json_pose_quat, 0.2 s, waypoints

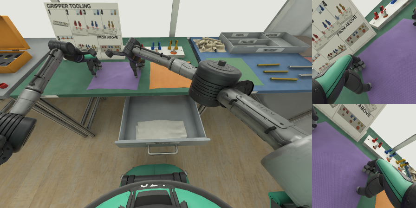R 677 85 836, 0 -1 -100, 100 0 0, 51, tips 15 14 125, 21 80 126, 4 80 125, -12 81 122, -28 82 110. L 689 322 838, 1 0 -100, -100 7 -1, 52, tips 15 -13 124, 21 -81 126, 4 -80 125, -12 -81 122, -28 -82 109. Base. Head -3 46. Camera 149 -4 1248, 57 -4 -82, -5 -100 1
{"right": {"position": [0.677, 0.085, 0.836], "rotation": [0.002, 0.708, 0.707, -0.002], "gripper": 0.051, "thumb": [0.015, 0.014, 0.125], "index": [0.021, 0.080, 0.126], "middle": [0.004, 0.080, 0.125], "ring": [-0.012, 0.081, 0.122], "little": [-0.028, 0.082, 0.110]}, "left": {"position": [0.689, 0.322, 0.838], "rotation": [0.004, -0.680, 0.733, 0.000], "gripper": 0.052, "thumb": [0.015, -0.013, 0.124], "index": [0.021, -0.081, 0.126], "middle": [0.004, -0.080, 0.125], "ring": [-0.012, -0.081, 0.122], "little": [-0.028, -0.082, 0.109]}, "base": [0.000, 0.000, 0.000], "head": [-0.050, 0.799]}

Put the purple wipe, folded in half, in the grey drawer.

{"right": {"position": [0.677, 0.085, 0.832], "gripper": 0.052, "middle": [0.004, 0.081, 0.125], "little": [-0.028, 0.083, 0.110]}, "left": {"position": [0.689, 0.323, 0.834], "little": [-0.027, -0.082, 0.109]}}
